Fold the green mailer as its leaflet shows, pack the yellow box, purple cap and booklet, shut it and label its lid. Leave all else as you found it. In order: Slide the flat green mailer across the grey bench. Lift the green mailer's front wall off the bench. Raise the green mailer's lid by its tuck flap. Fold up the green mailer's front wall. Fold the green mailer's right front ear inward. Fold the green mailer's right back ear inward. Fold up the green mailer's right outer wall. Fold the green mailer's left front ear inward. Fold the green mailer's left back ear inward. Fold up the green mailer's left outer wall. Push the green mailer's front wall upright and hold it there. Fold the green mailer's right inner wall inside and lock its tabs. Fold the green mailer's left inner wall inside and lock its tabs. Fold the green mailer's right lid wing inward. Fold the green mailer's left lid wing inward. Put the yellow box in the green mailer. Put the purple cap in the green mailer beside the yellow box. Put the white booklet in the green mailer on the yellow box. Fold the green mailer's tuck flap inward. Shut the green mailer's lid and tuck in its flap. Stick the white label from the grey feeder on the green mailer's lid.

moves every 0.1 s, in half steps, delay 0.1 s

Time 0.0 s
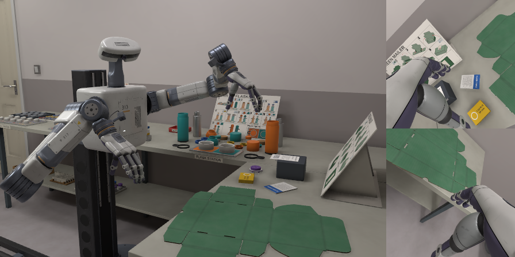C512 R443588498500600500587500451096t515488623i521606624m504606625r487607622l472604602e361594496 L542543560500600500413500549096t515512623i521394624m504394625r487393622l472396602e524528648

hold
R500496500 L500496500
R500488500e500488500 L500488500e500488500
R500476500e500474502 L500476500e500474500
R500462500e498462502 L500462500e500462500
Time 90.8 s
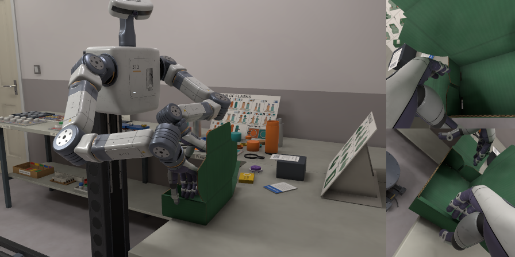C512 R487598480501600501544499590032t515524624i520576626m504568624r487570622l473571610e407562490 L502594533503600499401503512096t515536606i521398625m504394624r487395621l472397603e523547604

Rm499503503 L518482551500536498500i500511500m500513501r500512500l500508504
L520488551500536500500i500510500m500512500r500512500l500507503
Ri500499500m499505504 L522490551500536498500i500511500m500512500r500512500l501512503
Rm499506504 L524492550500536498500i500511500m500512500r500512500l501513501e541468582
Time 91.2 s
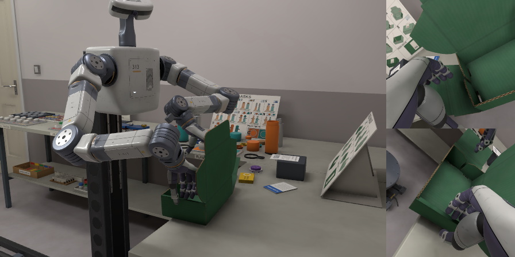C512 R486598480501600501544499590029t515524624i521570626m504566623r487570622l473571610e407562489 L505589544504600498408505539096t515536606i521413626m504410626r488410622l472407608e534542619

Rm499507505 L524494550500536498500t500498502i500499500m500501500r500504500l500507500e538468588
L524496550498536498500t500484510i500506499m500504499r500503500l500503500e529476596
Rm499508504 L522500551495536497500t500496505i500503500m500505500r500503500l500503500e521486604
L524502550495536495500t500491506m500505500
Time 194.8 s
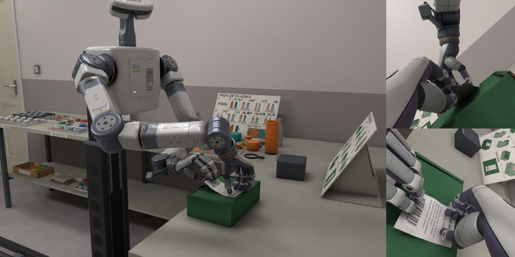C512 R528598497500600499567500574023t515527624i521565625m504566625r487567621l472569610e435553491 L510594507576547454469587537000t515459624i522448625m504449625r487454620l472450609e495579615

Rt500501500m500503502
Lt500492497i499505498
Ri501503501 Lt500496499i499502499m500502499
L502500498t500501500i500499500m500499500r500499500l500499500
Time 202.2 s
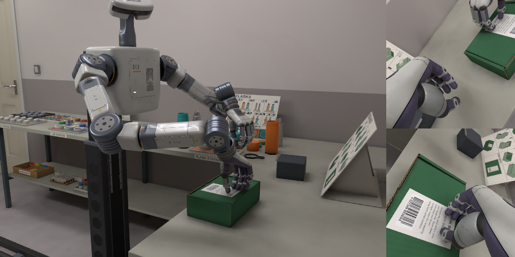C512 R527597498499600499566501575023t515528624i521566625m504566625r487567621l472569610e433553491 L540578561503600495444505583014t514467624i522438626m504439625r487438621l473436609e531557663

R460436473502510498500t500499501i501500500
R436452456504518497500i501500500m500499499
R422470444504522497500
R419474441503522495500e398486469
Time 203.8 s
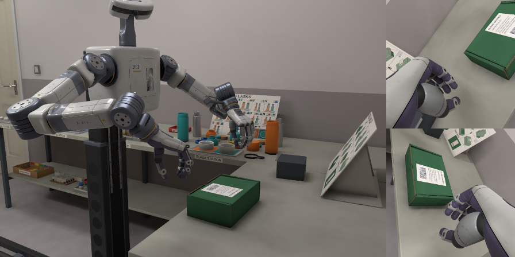C512 R482576466508600504591491540024t515527625i521566625m504566625r487567621l472569610e381539479 L540578561503600495444505583014t514467624i522438626m504439625r487438621l473436609e531557663

hold
hold
hold
hold
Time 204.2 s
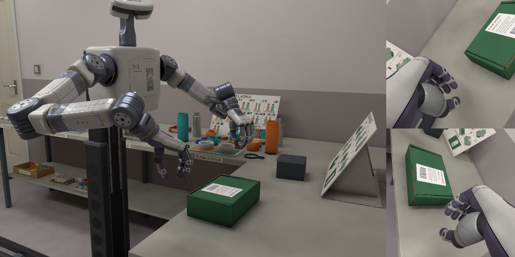C512 R482576466508600504591491540024t515527625i521566625m504566625r487567621l472569610e381539479 L540578561503600496444505583014t514467624i522438626m504439625r487438621l473436609e531557663

hold
hold
hold
hold
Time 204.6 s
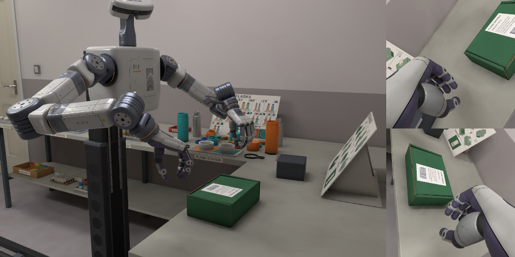C512 R482576466508600504591491540024t515527625i521566625m504566625r487567621l472569610e381539479 L540578561503600496445505583014t514467624i522438626m504439625r487438621l473436609e531557663

done
